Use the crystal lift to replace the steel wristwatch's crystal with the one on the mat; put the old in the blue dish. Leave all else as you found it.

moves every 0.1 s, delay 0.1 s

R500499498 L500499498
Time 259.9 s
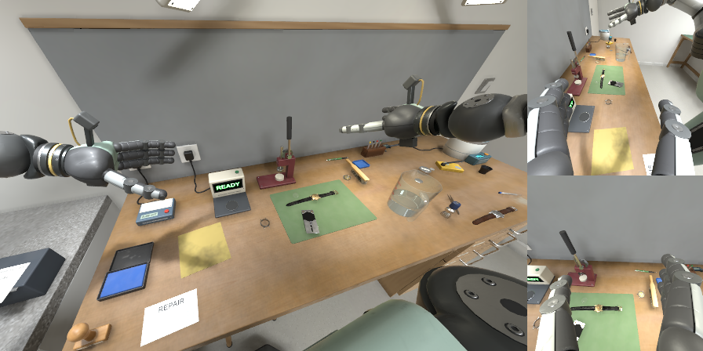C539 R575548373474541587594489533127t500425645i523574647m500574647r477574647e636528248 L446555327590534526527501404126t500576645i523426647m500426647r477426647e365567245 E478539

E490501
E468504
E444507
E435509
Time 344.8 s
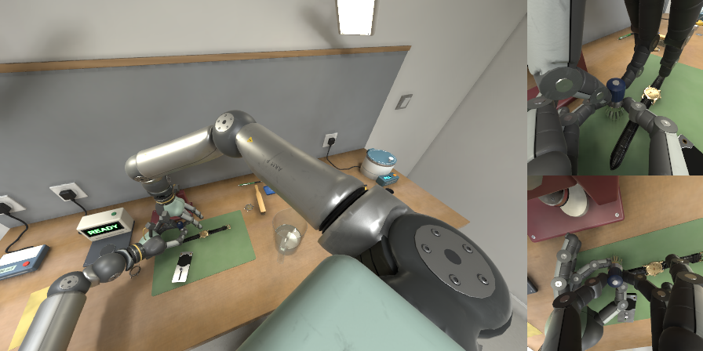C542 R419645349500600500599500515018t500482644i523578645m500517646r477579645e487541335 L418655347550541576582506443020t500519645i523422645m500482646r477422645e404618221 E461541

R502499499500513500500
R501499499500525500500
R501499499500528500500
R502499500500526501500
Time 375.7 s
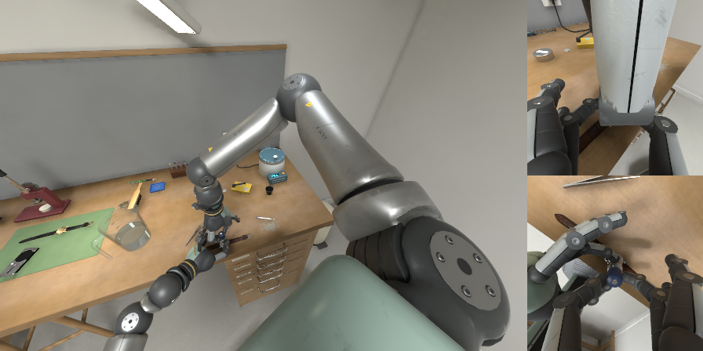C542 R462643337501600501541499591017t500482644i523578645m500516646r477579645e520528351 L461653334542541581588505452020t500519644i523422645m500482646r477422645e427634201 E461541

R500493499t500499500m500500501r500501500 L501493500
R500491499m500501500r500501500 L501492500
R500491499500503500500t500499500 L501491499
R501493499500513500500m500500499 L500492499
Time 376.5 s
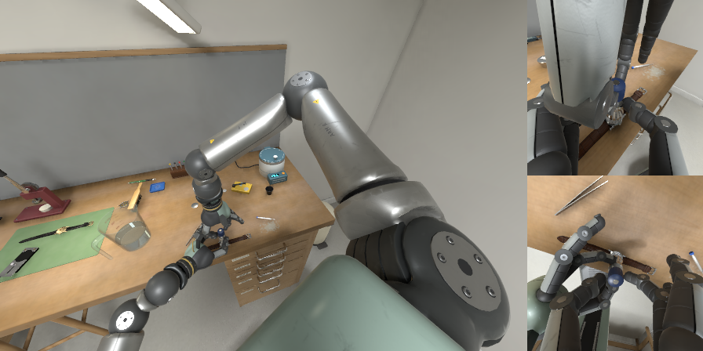C542 R462637337500600500577500564029t500476645i523582643m500522646r477583643e524527352 L461647335542541581588504452020t500519645i523422645m500482646r477422645e426633202 E461541

R500489499500554500500i500513491r500513491e506504503 L500489499
R501489499500553500500i500511492r500510492e504503502 L500488499
R501489499500551500500i500507494r500506495e504503502 L500488499
R500491498500540500500i500505496e503504502 L500491499
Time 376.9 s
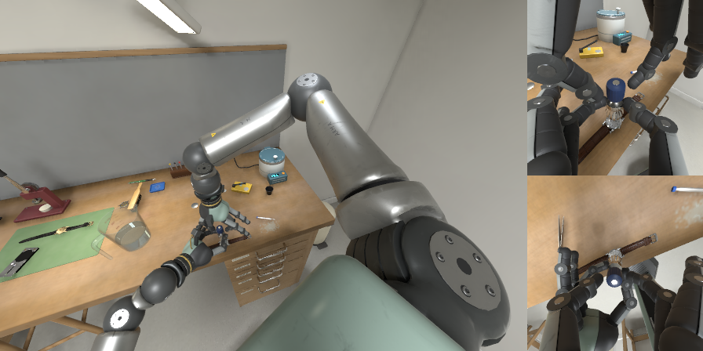C542 R462633337500600500600500498034t500473645i523598633m500525646r477598633e526528353 L461643335543541581588504452020t500519645i523422645m500482646r477422645e425633203 E461541

R500494499500527500500r500502498e501502501 L501494499
R500497499500515500500i500503497e499501500
Ri500501499r500501499
Ri500501499
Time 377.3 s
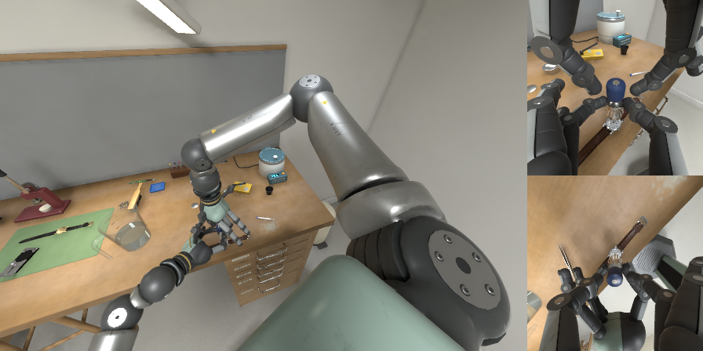C542 R462631337500600501589500454034t500473645i523602630m500525646r477602630e527529353 L461641335543541581588504452020t500519645i523422645m500482646r477422645e424633204 E461541

Ri500502498
R500499499500498500500 L499499499
R498499499500492500500 L497499498
R494499498500483500500 L494499498500499500500
R490499498500471500500 L490499498501497500500
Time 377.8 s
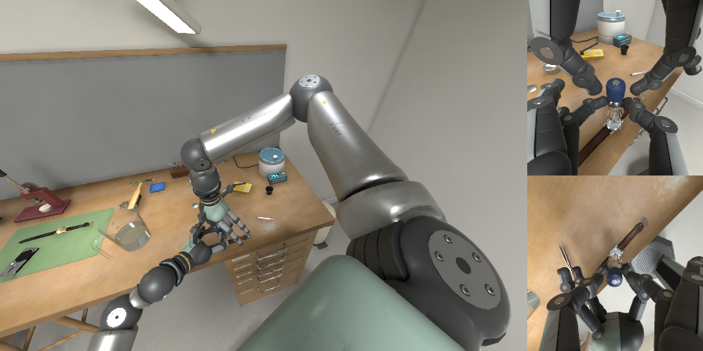C542 R462631337500600500591500459034t500473645i523601631m500525646r477602629e527529353 L461641335543541581588504452020t500519645i523422645m500482646r477422645e424633204 E461541

R486499498500462500500 L486499498501496500500
R483499497501455500500e482491493 L484499497500496500500
R482499497501451500500e479490491 L483499497500496500500
R482499497500451500500e480491491 L483499497500495500500
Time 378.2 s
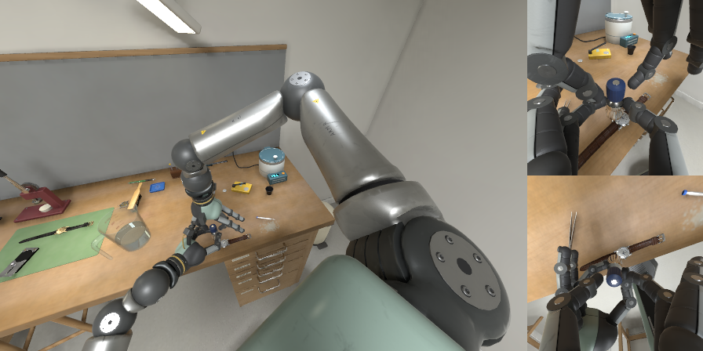C542 R456631336500600500599500513034t500473645i523601631m500525646r477602629e521526351 L455641334539541583590504456020t500519645i523422645m500482646r477422645e423633202 E461541

R482499498500451500500e480491490 L483499498500495500500
R483499498501450500500 L483499498500496500500
R483499498501450501500 L483499497500496500500
R483499498500451501500 L483499497500495500500
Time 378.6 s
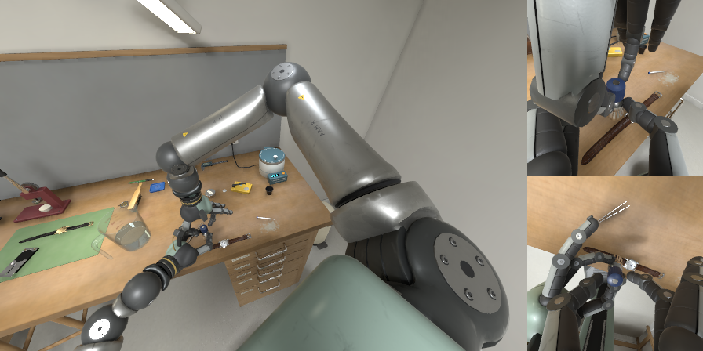C542 R448631336500600500563500578034t500473645i523601631m500525646r477602629e512522346 L447641334533541585593504463020t500519645i523422645m500482646r477422645e422632199 E461541

R483499498500452500500 L484499498500495501500
R485499498501456500500 L485499498500496501500
R487499498501462500500 L487499498500497500500
R491499498500473500500 L491499498
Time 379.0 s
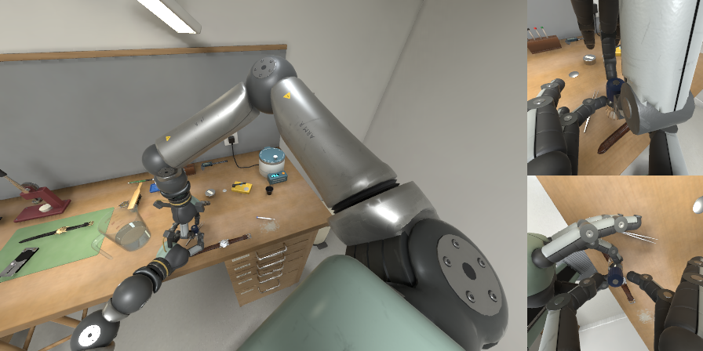C542 R440631335500600500496500600034t500473645i523601631m500525646r477602629e504519341 L439641333527541587595504469020t500519645i523422645m500482646r477422645e421632197 E461541

R495499498500483501500 L495499499500498500500
R499499499500492501500
hold
hold
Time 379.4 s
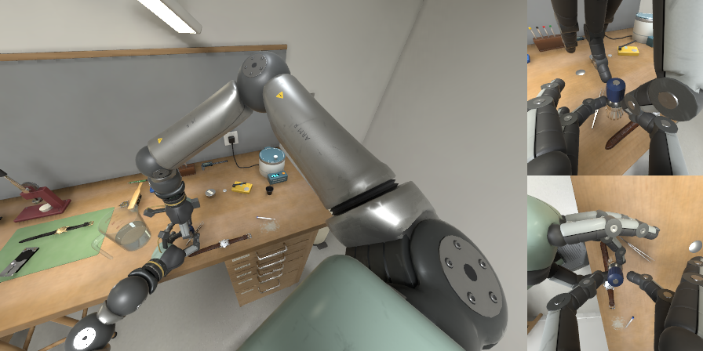C542 R437631335500600500467500594034t500473645i523601631m500525646r477602629e502517339 L436641333524541588596504471020t500519645i523422645m500482646r477422645e421632196 E461541

hold
Rt500501500i500502498m500499500
Rt500505500m500496500
Rt500508500m500492500
Rt500504500m500496500
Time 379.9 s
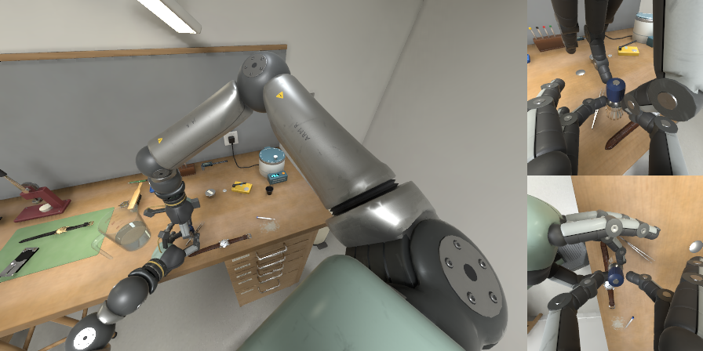C542 R437631335500600500467500594030t500476645i523600631m500523646r477602629e502517339 L436641333524541588596504472020t500519645i523422645m500482646r477422645e421632196 E461541

Rt500504500m500496500
Rt500501500m500499500
Rt500505498i500501499m500492497r500498502
R501499500500503500500t500511496i500499501m500482493r500496504
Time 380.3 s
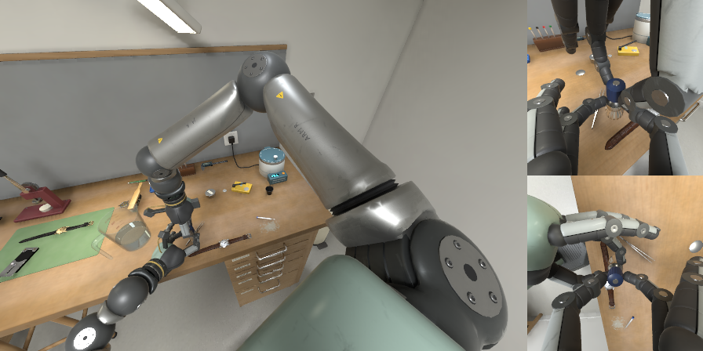C542 R437631335500600500467500594022t500480645i523600632m500519646r477602629e502517339 L436641333524541588596504472020t500519645i523422645m500482646r477422645e421632196 E461541

R501499500500516500500t500518493i500496503m500472487r500494505
R501499499500532500500i500494505r500494505
R501499499500542500500t500518492i500493505m500473487r500494505
R501499499500547500500i500493505r500494505e501510505
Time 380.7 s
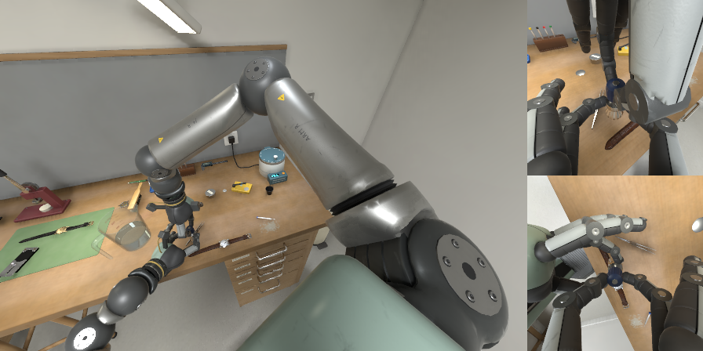C542 R437631335500600500500500600017t500482644i523595636m500516645r477596634e502519340 L436641333524541588596504472020t500519645i523422645m500482646r477422645e421632196 E461541

R501499499500549500500r500493505
R501499499500548500500i500494504
R501499499499549500500
R501499500499549500500r500497502
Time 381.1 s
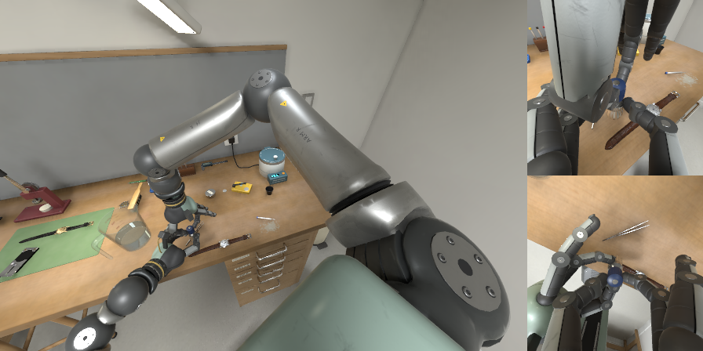C542 R437631335500600500567500574017t500482644i523588641m500516645r477589640e503524343 L436641333524541588596504471020t500519645i523422645m500482646r477422645e421632196 E461541

R501499500500549500500
R501499499500549500500
R501499499500549500500e501510503
R501499499500548500500
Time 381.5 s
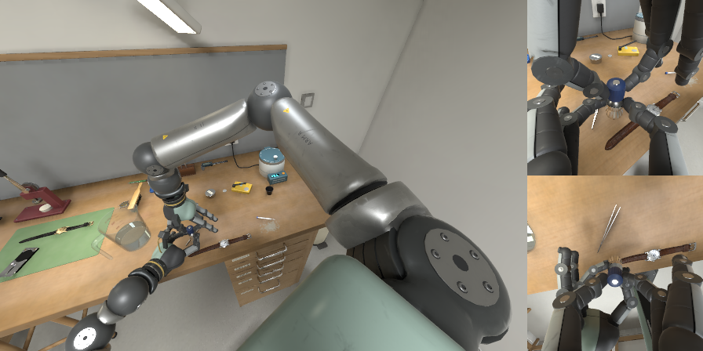C542 R437631335500600500600500509017t500482644i523586642m500516645r477587641e505530345 L437641333524541588596504471020t500519645i523422645m500482646r477422645e421632196 E461541

R501499499500543500500
R501499499500535500500e499498499
R501499499500520500500
L500499499
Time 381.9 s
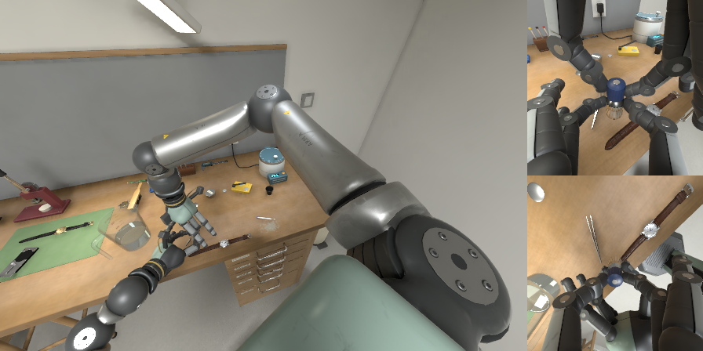C542 R437631335500600500589500455017t500482644i523586642m500516645r477587641e505532346 L436641333524541588596504471020t500519645i523422645m500482646r477422645e421632196 E461541

R501499499
hold
hold
hold
R502499499
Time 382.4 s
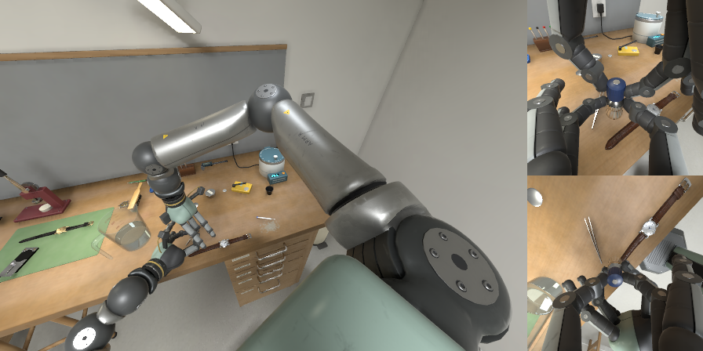C542 R437631335500600500587500450017t500482644i523586642m500516645r477587641e505531346 L436641333524541588596504471020t500519645i523422645m500482646r477422645e421632196 E461541

hold
R502499499
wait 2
Rt500509497m500486495
Rt500499500m500499500
Rm500501500
hold
R498499499500497500500t500500499m500501500 L498499499501497500500
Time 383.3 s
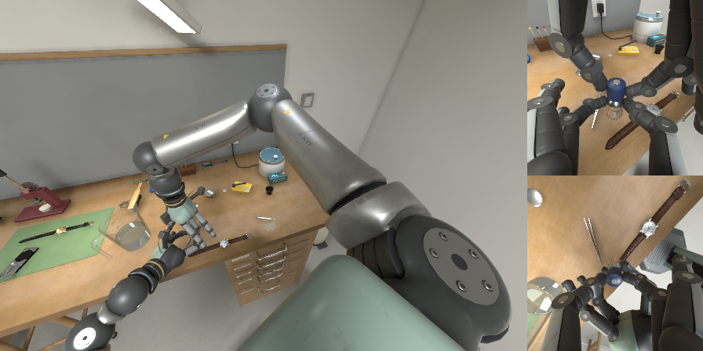C542 R437631335500600500587500450021t500480644i523586642m500517646r477587641e505531346 L436641333524541588596504472020t500519645i523422645m500482646r477422645e421632196 E461541

R494500499500494500500 L494500499501494500500
R489501498500490500500t500496500i500501499m500505500r500501499 L490501498500490500500
R485502498500486500500t500495500i500509494m500506500r500508494 L487501498500486499500
R483502497500484500500t500494501i500510493r500512491 L485502498500484500500
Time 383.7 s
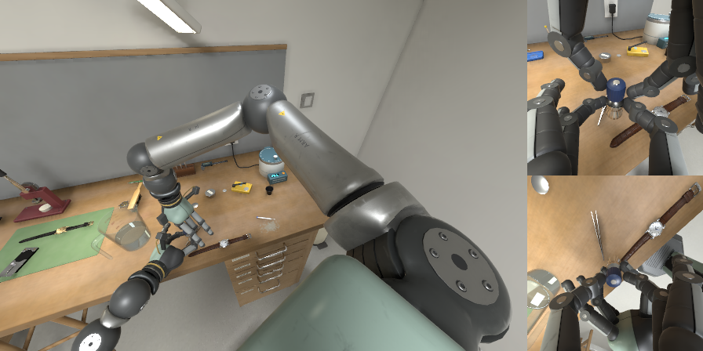C542 R433631335500600500592500461026t500477644i523586642m500520646r477587641e502531344 L432641333514541590598504483020t500519645i523422645m500482646r477422645e425633194 E461541

R481502498501483501500t500497501i500510493m500503501r500511492 L484502498500483500500
R481502498501483501500i500507494r500509493 L484502498501483500500e521504497
R481502498500483500500i500507494 L484502498501482500500
R481502498500483500500m500501500r500503497 L484502498500482500500
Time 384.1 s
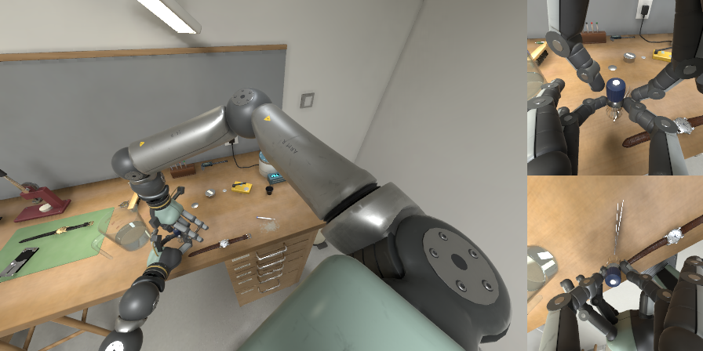C542 R426632334500600500599500483034t500473645i523598634m500524647r477599632e494532340 L425642332494540591600504505020t500519645i523422645m500482646r477422645e434635191 E461541

R481502498500482501500i500506494 L484502499500482500500
R481502498500482501500i500504496 L484503499500482500500
R482504498501484500500r500501499 L485505499500483500500
R486513498501487500500i500504496 L488513499500486500500
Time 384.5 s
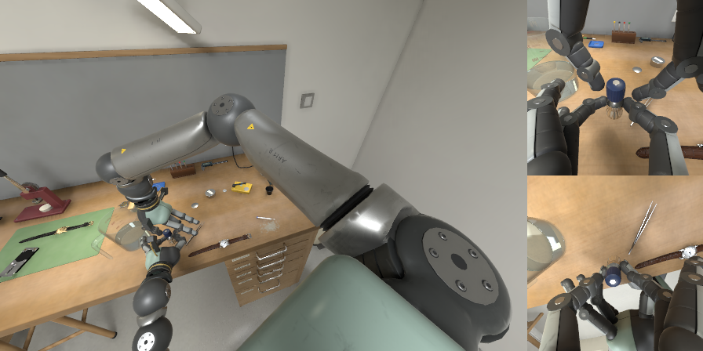C542 R416634334500600500599500513035t500473645i523599633m500525647r477602629e486532333 L416645332467541585594503535020t500519645i523422645m500482646r477422645e445637195 E461541

R491522499500491500500i500504496 L492521500500491501500e508500509
R496522499 L497521500500495501500e502500504
R500516499 L500515500
R501507500501500501500i500504496 L501507500
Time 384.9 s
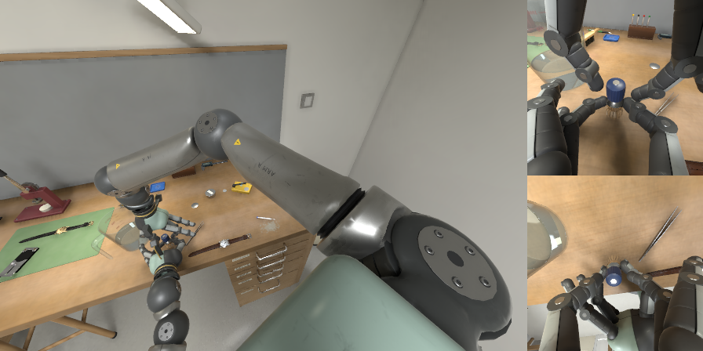C542 R412643333501600500597499524035t500473645i523598633m500525647r477602629e480538329 L413653332457541580589504546020t500519645i523422645m500482646r477422645e449637198 E461541

hold
hold
Ri500506494 L501499499
hold
Ri500504496
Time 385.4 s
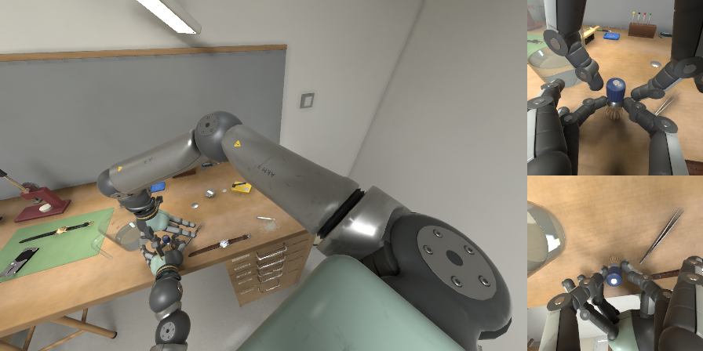C542 R412644334500600500597500524035t500473645i523599632m500525647r477602629e480539329 L413654332457541580589504546020t500519645i523422645m500482646r477422645e449637198 E461541

R502500499i500504496
hold
R502500499i500504496 L502500500
R501501499 L501501500
R501502499 L501502499
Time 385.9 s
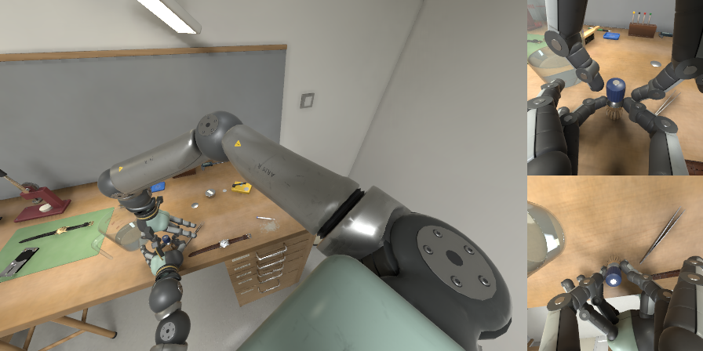C542 R412644333500600500597500524035t500473645i523598633m500525647r477602629e480539329 L413654332457541580589504546020t500519645i523422645m500482646r477422645e450637198 E461541

R501501500
R501501500i500504496 L501501499
R501501499 L501501500
R501501499 L501502500
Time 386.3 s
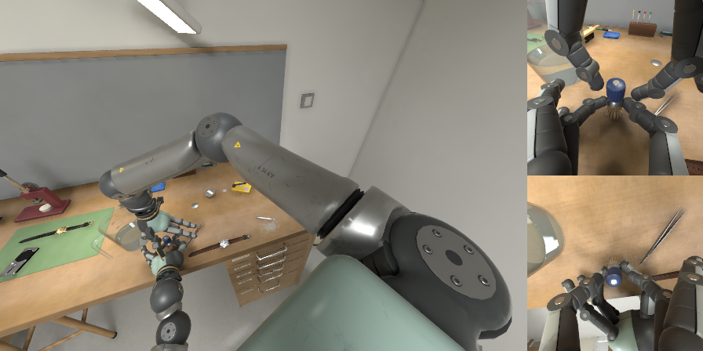C542 R412645334500600500597500524035t500473645i523598633m500525647r477602629e480540329 L413655332457541580589504546020t500519645i523422645m500482646r477422645e450637198 E461541

R501499499 L501499499
Ri500506494
hold
Ri500504496
